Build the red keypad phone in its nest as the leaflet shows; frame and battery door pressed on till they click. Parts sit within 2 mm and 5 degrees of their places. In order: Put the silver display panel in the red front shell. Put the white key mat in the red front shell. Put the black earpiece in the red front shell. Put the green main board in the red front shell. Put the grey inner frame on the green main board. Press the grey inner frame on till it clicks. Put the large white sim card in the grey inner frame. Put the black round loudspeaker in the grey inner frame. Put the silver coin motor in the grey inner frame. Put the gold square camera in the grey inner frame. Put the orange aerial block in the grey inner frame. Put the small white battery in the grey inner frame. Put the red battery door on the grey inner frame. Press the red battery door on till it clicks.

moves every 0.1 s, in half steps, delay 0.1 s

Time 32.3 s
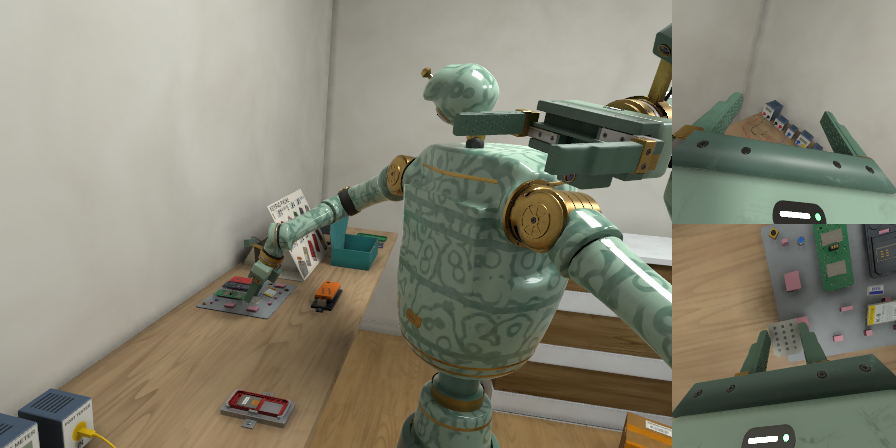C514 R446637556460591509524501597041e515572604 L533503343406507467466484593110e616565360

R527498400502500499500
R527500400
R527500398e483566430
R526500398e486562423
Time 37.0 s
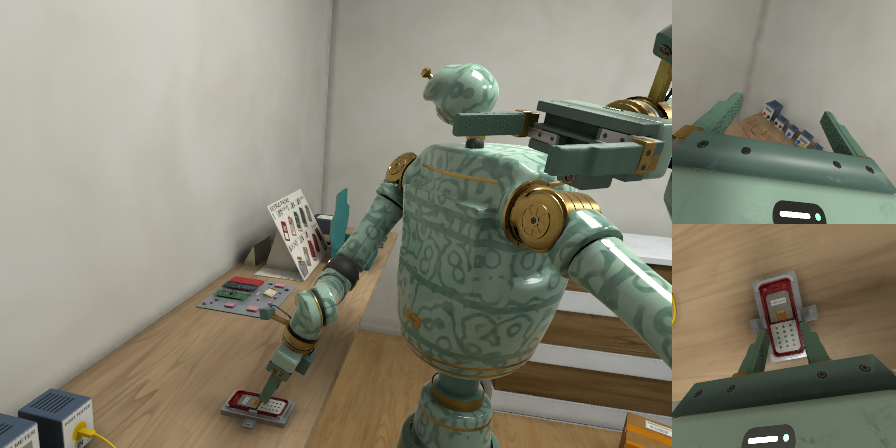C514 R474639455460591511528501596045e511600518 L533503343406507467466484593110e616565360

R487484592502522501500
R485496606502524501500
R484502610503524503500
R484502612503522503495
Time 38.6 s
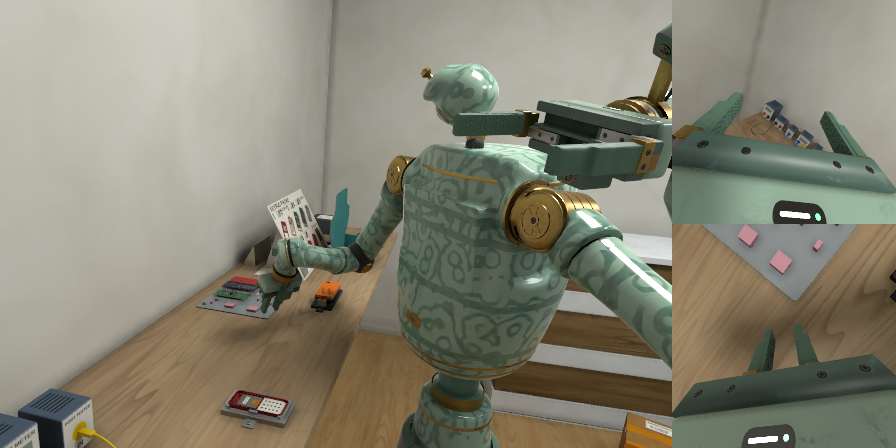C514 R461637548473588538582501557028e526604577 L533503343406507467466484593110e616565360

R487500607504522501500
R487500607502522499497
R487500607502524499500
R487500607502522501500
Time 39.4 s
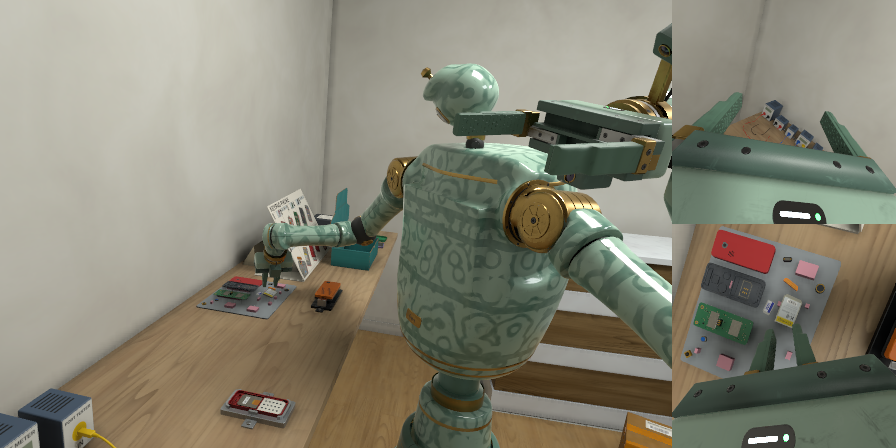C514 R455638595487586549596500526025e528589598 L533503343406507467466484593110e616565360

R487498607502522501500e496478518
R488500603502522501500
R490510594504520501500
R492520579504520499500
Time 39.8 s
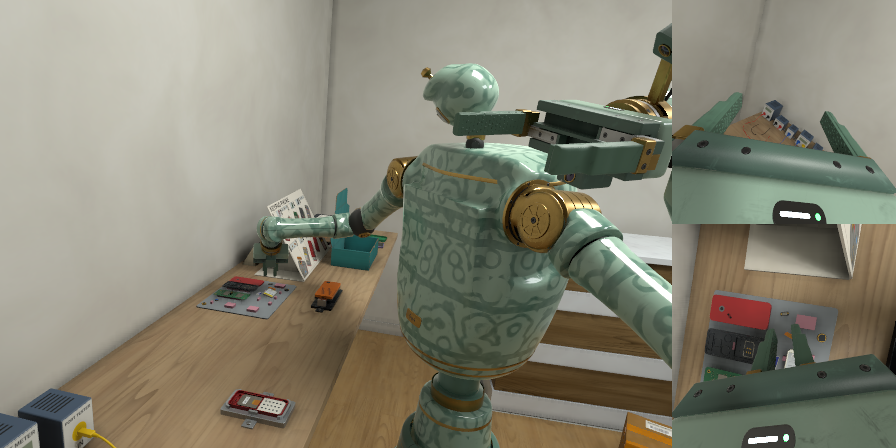C514 R453639618495585552600500510022e526584602 L533503343406507467466484593110e616565360

R495532545502514499500
R497536513
R499524498
R501508496
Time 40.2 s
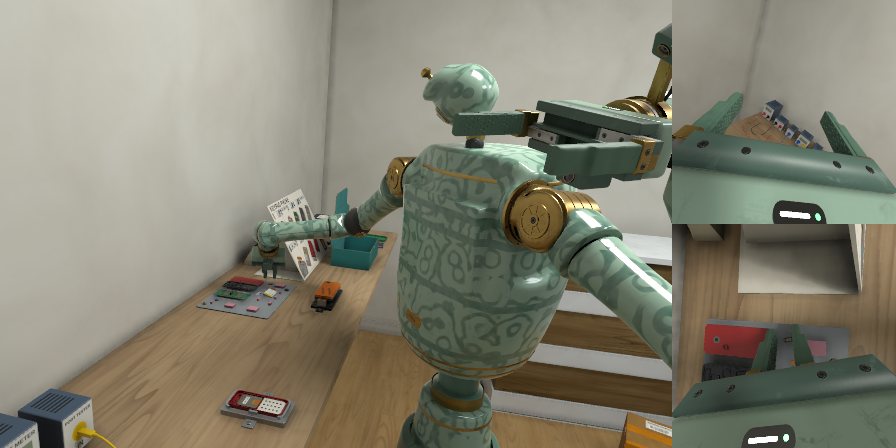C514 R452645624499585552600499503022e524585600 L533503343406507467466484593110e616565360

hold
hold
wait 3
R502506499
R504514499501500502500
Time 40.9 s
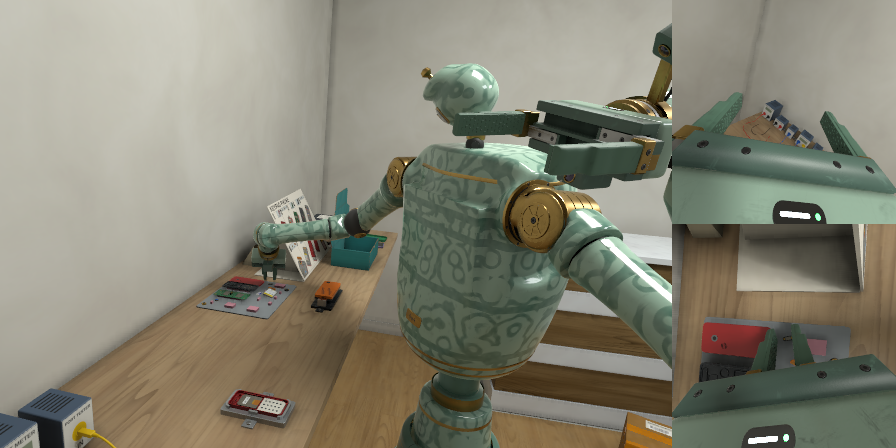C514 R452645624498585553600500504022e524586599 L533503343406507467466484593110e616565360

R504516499
R502514499
R502508499
hold
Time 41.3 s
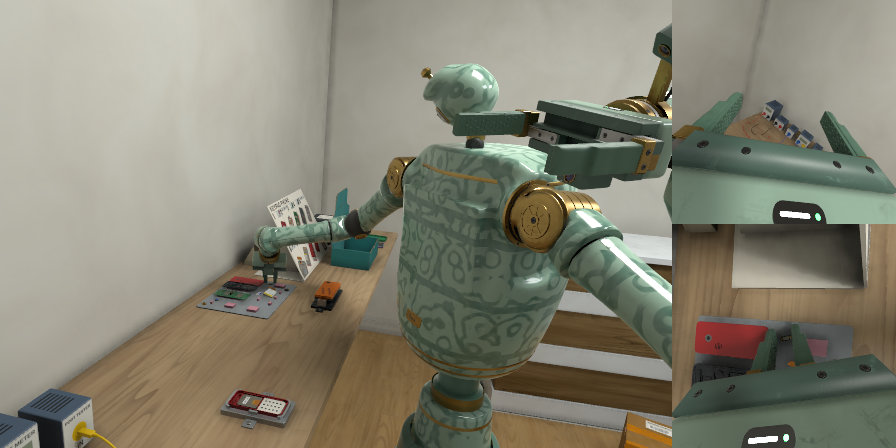C514 R453648624498585553600500504022e524586599 L533503343406507467466484593110e616565360

R500500500
R500500500500500500491
hold
hold
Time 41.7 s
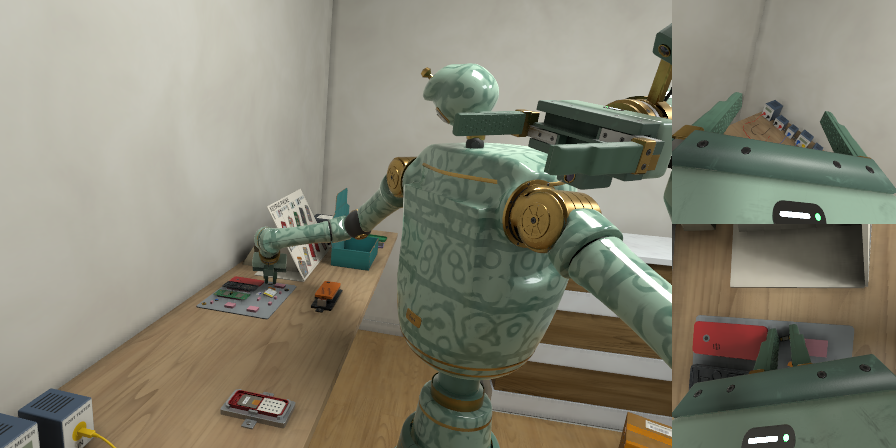C514 R453649623498585553600500504016e524586599 L533503343406507467466484593110e616565360

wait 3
R500478500
R501454496500498500500
R501442479500490500500
R501444456500482500500
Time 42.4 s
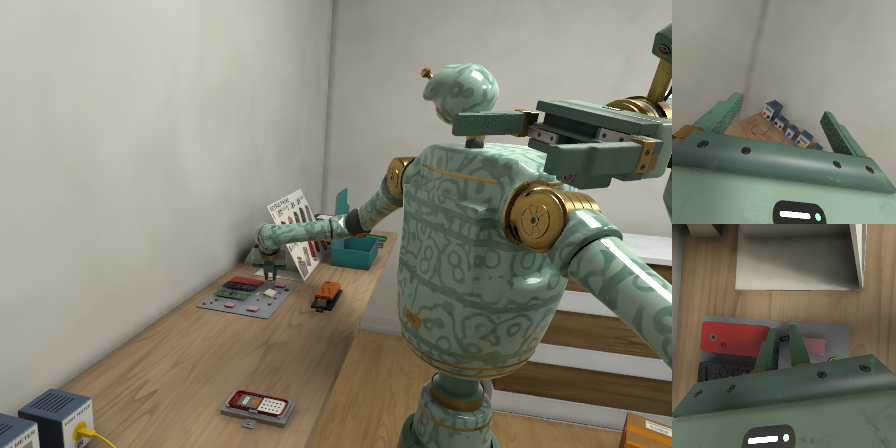C514 R453644623497585553600500504016e525585601 L533503343406507467466484593110e616565360

R501466427500478500500
R501488404500478500500e504524482
R503500394499478498500
R503500394499478498500
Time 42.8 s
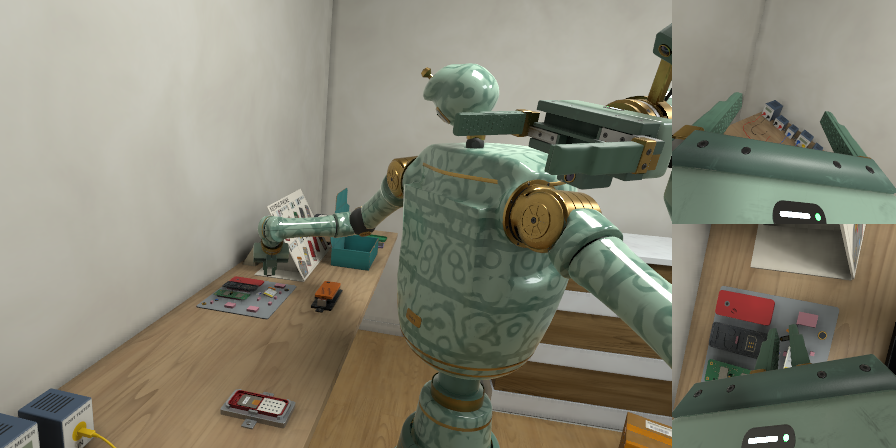C514 R453636605488585552598501522016e528587599 L533503343406507467466484593110e616565360

R503500394500478500500
R503500394500478500500
R503500394500478500500
R503500394498478501500
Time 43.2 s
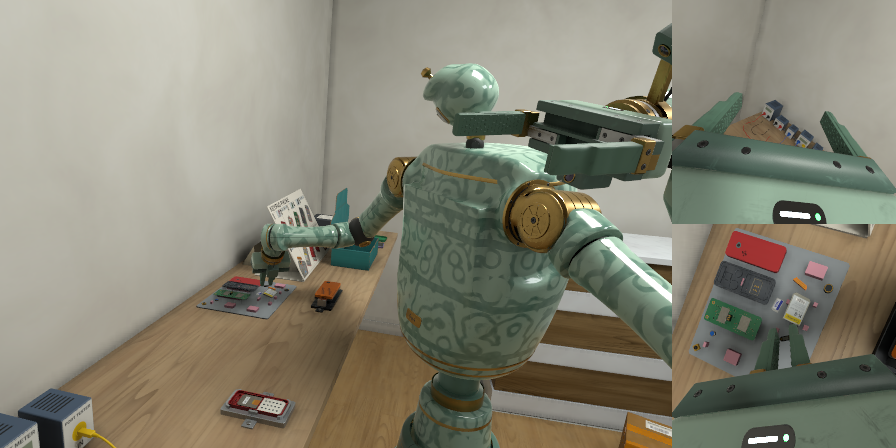C514 R453636582480584550593500538016e525594592 L533503343406507467466484593110e616565360

R503500394498478501500
R503500396500478500500e488536441
R503500394500478500500
R503500394500478500500
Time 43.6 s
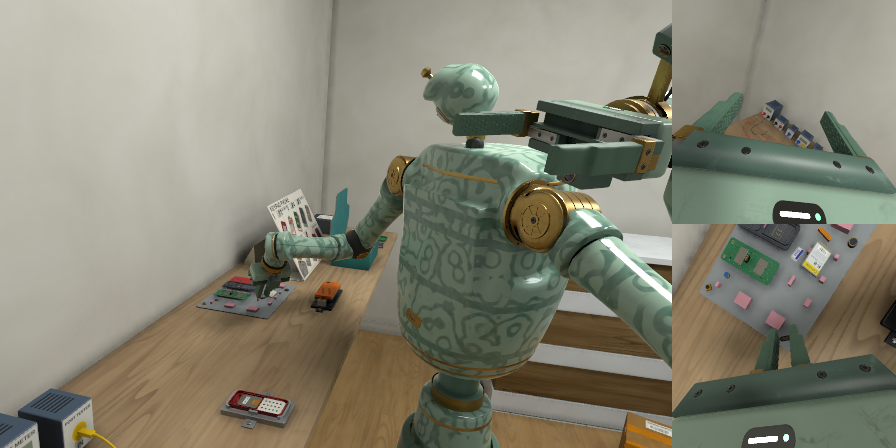C514 R454636558472585545585500553016e522602579 L533503343406507467466484593110e616565360

R503498394500478500500
R505498393498478501500
R505500395498478501500
R503500396500478500500
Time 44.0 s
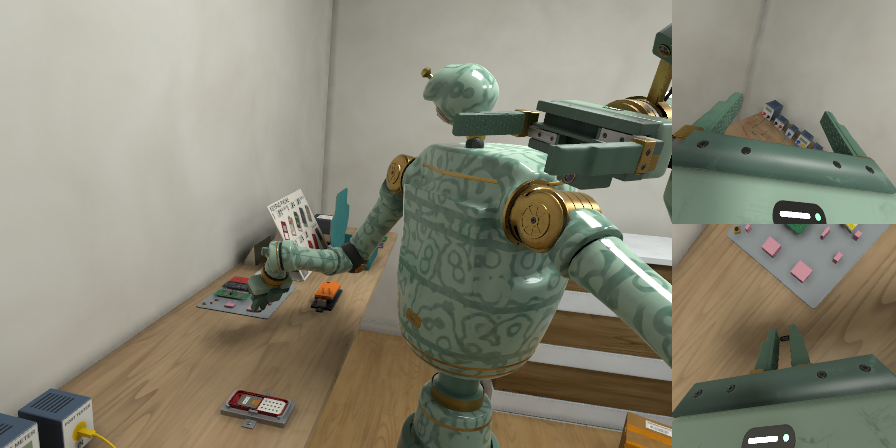C514 R454636534464585540575500566016e519606565 L533503343406507467466484593110e616565360

R503498394500478500500
R504498391498478501500
R505500393498478501500
R505500393498476501500
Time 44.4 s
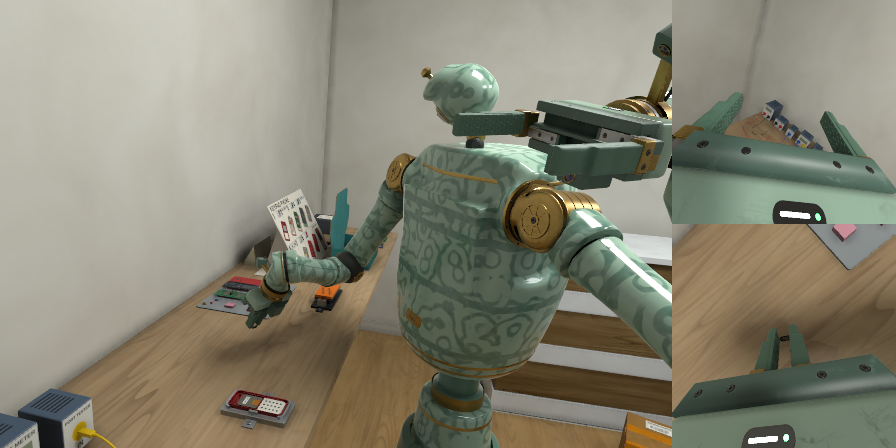C514 R455636510458585533563500578016e515607550 L533503343406507467466484593110e616565360

R505498393498476501500
R505498393498478501500
R505500393498478501500
R505500393500478500500e471474437
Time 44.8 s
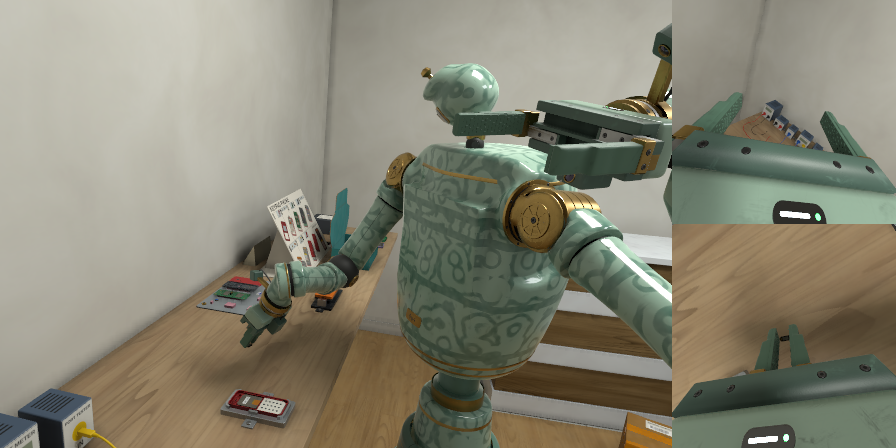C514 R456636490454585527550500586016e511605539 L533503343406507467466484593110e616565360

R505498393500478500500
R505500395498478499500
R506512407498478499500
R505526424498478501500
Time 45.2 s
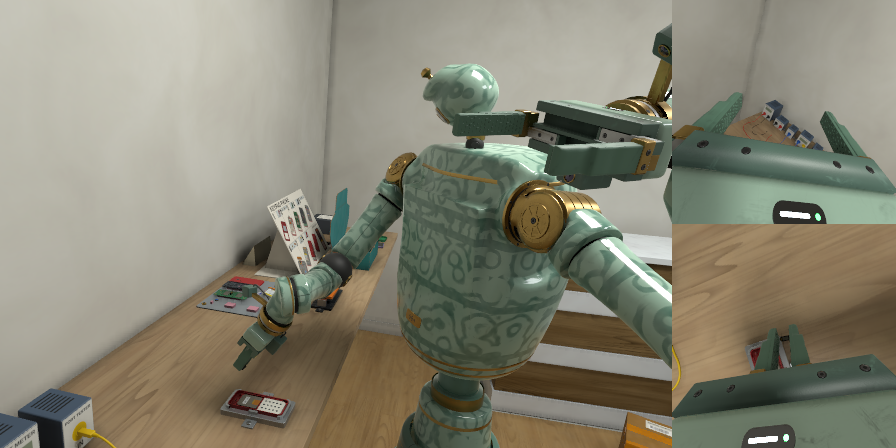C514 R457637463450585518533500594016e505597521 L533503343406507467466484593110e616565360

R503536456498486501500
R501538487498494499500
R501526502
hold
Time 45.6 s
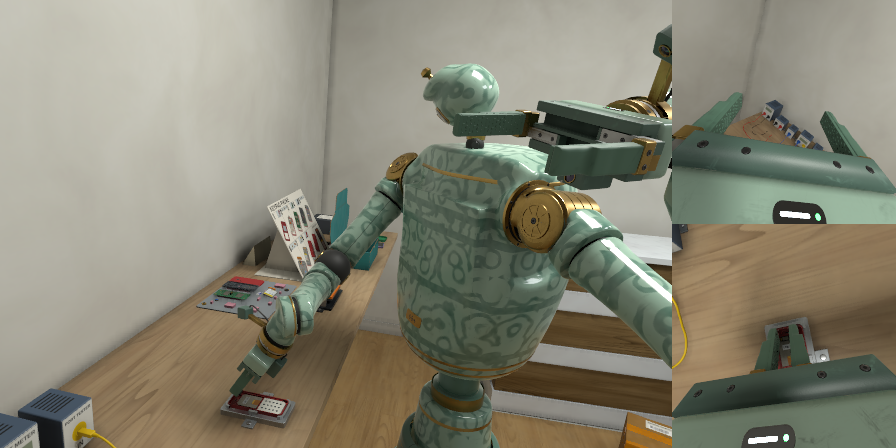C514 R457644455448585513525500597016e504595518 L533503343406507467466484593110e616565360

hold
hold
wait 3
R496500501
R490500503
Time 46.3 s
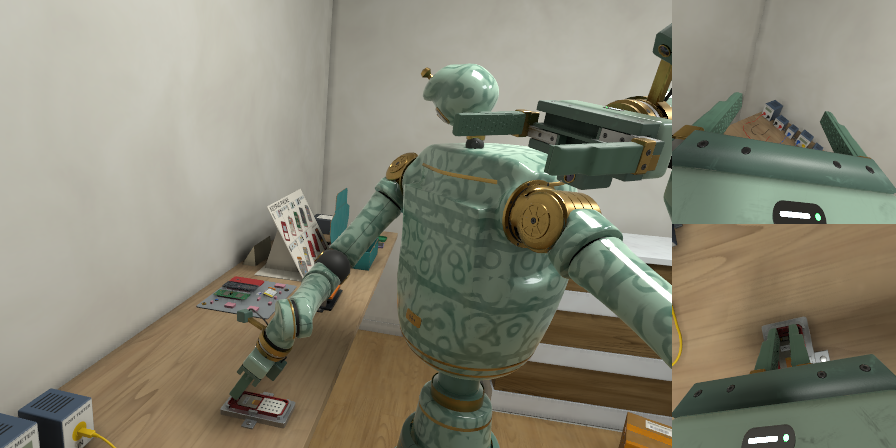C514 R457645455449585513525500597016e504595518 L533503343406507467466484593110e616565360

R490500503
R492502502
R496504501
R498506501
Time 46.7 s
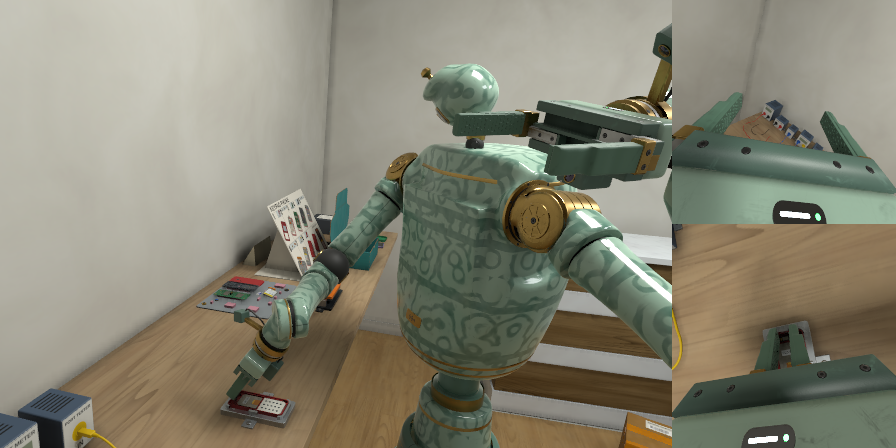C514 R455645456449585513525500597016e503595518 L533503343406507467466484593110e616565360

R501504502
hold
hold
hold
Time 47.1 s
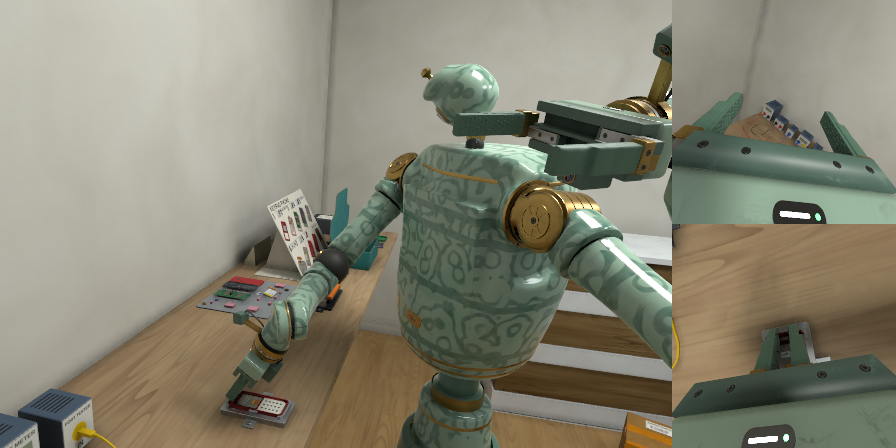C514 R455646456449585513525500597016e503595518 L533503343406507467466484593110e616565360

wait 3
R500500500500500500510
R500500500500500500507
hold
hold
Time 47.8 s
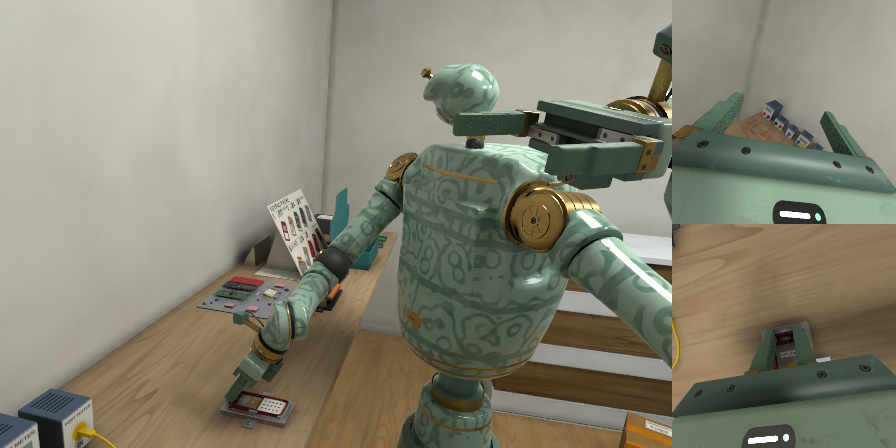C514 R455646456449585513525500597023e503595518 L533503343406507467466484593110e616565360

hold
hold
R500476500
R500454506
R492454533501500502500
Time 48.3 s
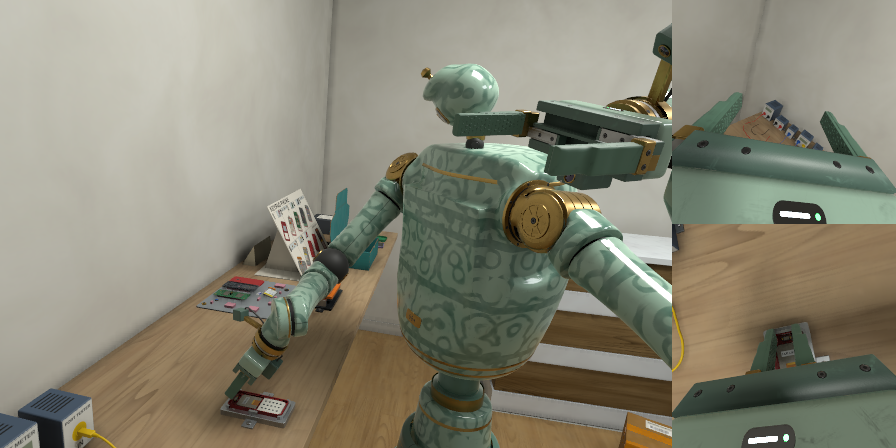C514 R455641456449585513525501597023e503595519 L533503343406507467466484593110e616565360

R485464566
R479480591501500504500
R475494602
R475502606501500504500e489502600
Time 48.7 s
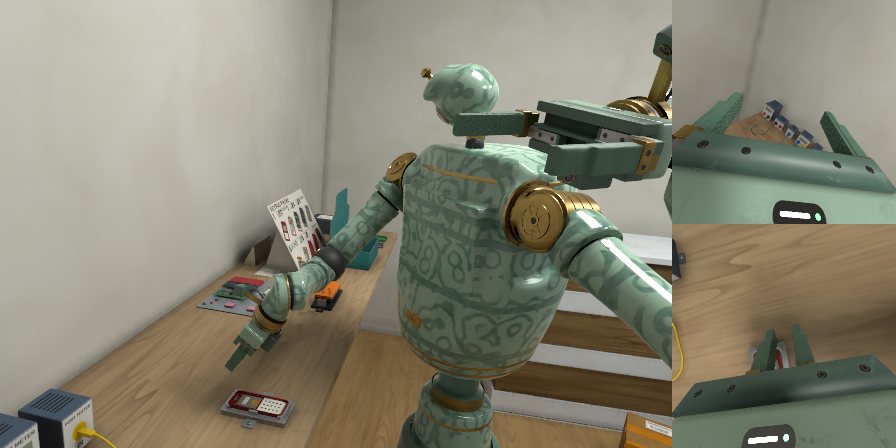C514 R451636474447584513525501597023e501598535 L533503343406507467467484593110e616565360

R475502606
R475500606502500501500
R475500606502500501500
R475500606501500504500
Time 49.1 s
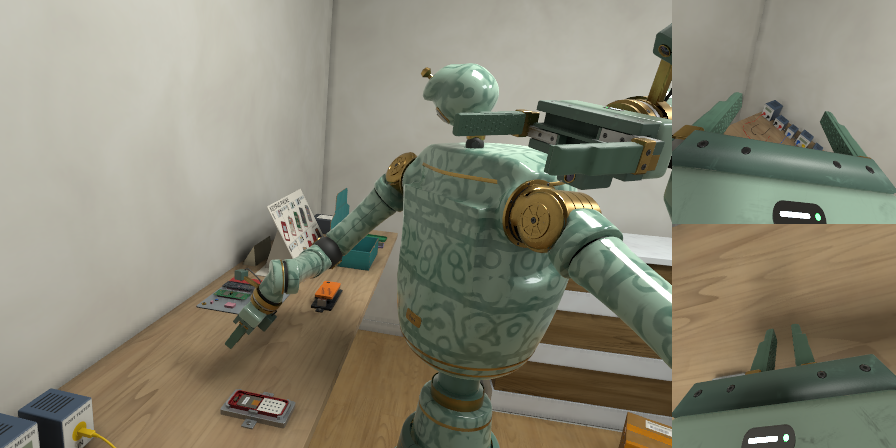C514 R445636497445582513524501597023e500596557 L533503343406507467467484593110e616565360

R476500606501500504503
R474500604
R474500604501502502500
R476500604501500504500
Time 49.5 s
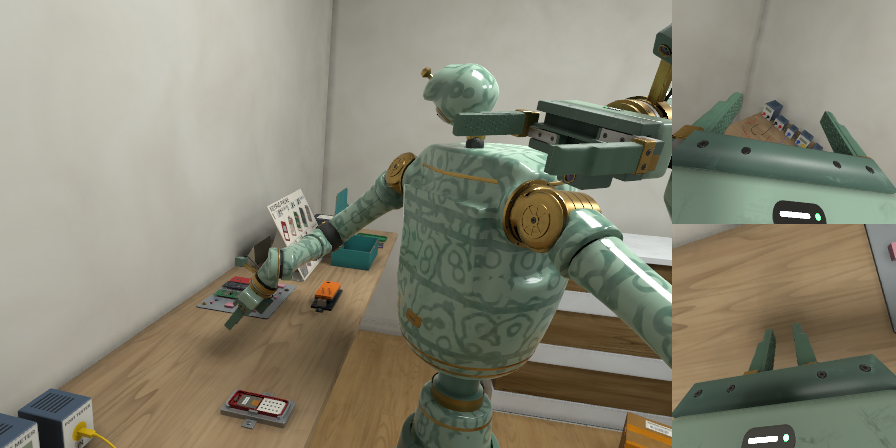C514 R440636520443581514525501597026e502588578 L533503343406507467467484593110e616565360

R476500604
R476498604501500502500
R476500606501502504500
R475500606
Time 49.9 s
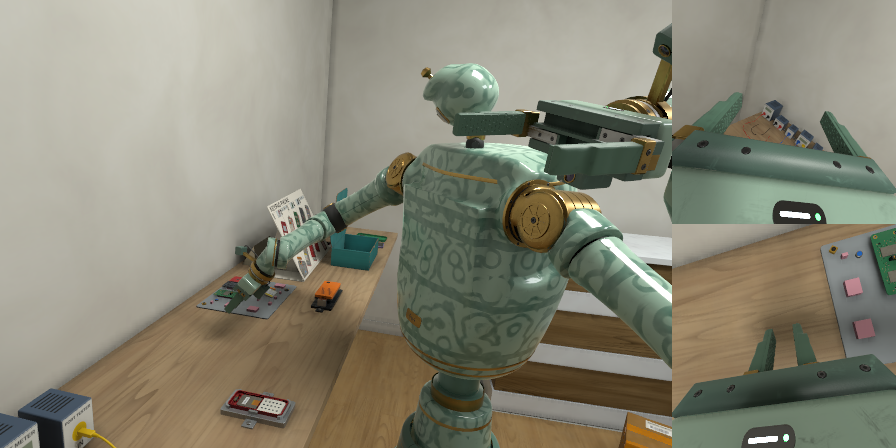C514 R434636544441579514524501597026e507577594 L533503343406507467466484593110e616565360

R474500604502500501500
R476498604501500502500
R476498606501500504500
R476500606
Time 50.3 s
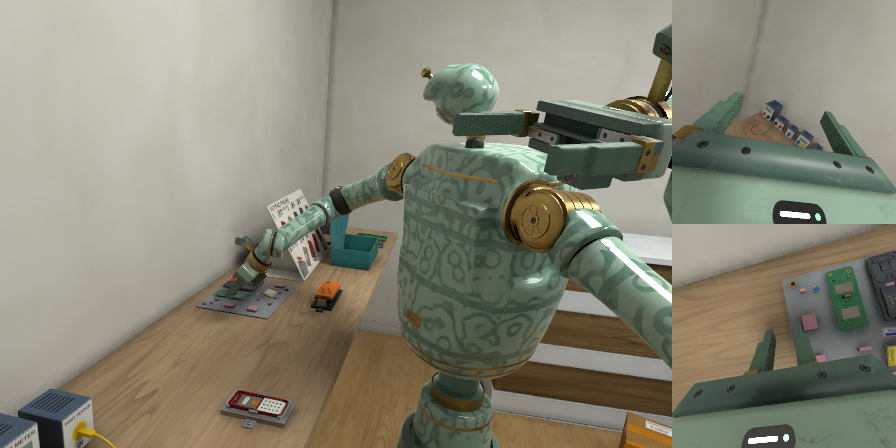C514 R429636567439578515524500597026e511566604 L533503343406507467466484593110e616565360

R476500604501500502500
R477500599501500504500
R479504591
R488520555
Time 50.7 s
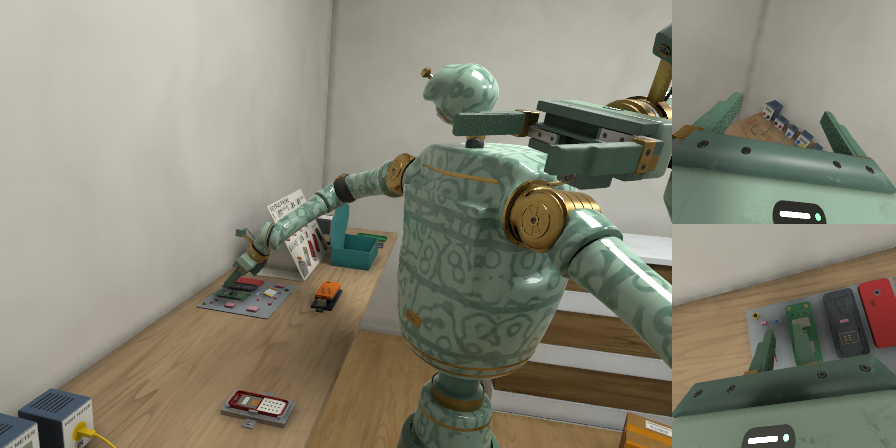C514 R424636586438577515524500597026e513559608 L533503343406507467466484593110e616565360

R496532518
R502524499
R501508498
hold
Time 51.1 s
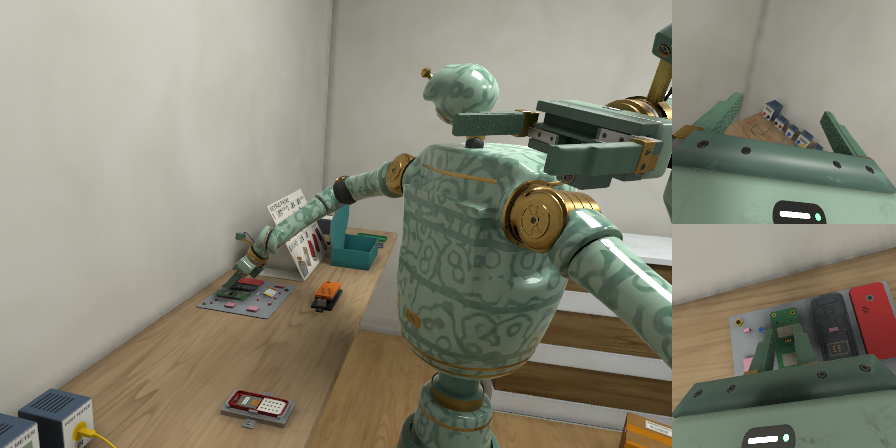C514 R423641591438577515524500597026e513561608 L533503343406507467466484593110e616565360

hold
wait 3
R500510500501500502500
R501520502
R501522502
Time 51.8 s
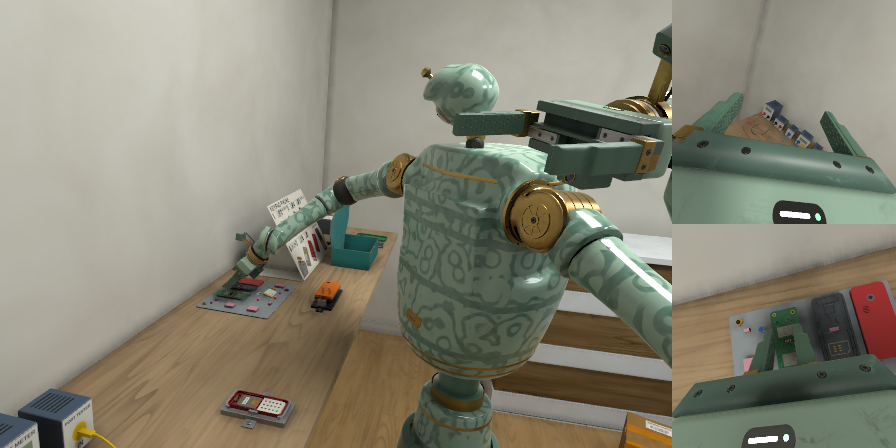C514 R423643591437576516524500597026e513563607 L533503343406507467466484593110e616565360

R500520500
R500512500
hold
hold
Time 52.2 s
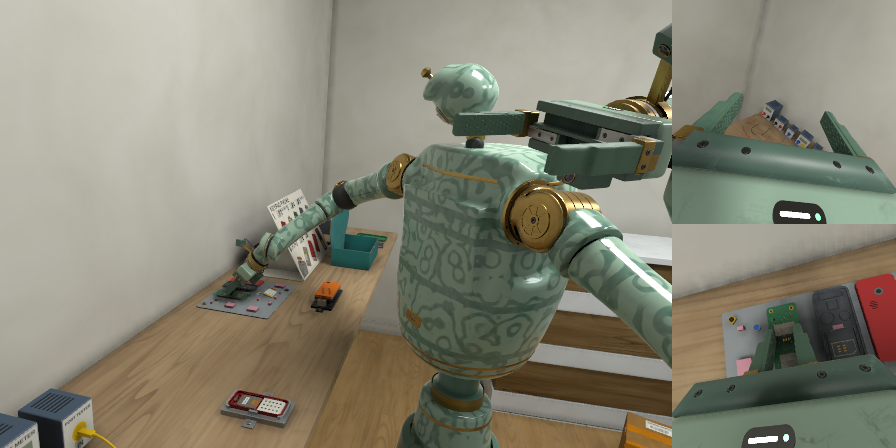C514 R423646591437576516524500597026e513565606 L533503343406507467466484593110e616565360

R502500499500500500484
hold
hold
hold
